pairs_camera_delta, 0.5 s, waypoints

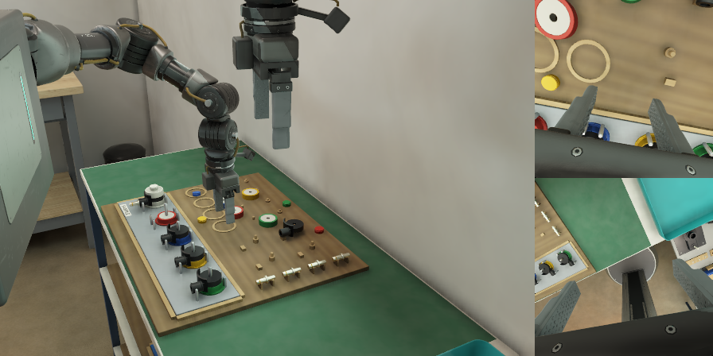R 4 -73 708, 1 91 42, 21 41 -89, 110. L -106 85 1327, 4 90 43, 44 37 -82, 62. Base. Camera 1539, -1 -91 -42

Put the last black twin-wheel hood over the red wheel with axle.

R: position x=-1 y=+0 z=+0 | L: position x=+175 y=-1 z=+32 rotation rx=+1.2 ry=+0.6 rz=-1.9 | base forward=+0 left=+0 turn_left=+0.0
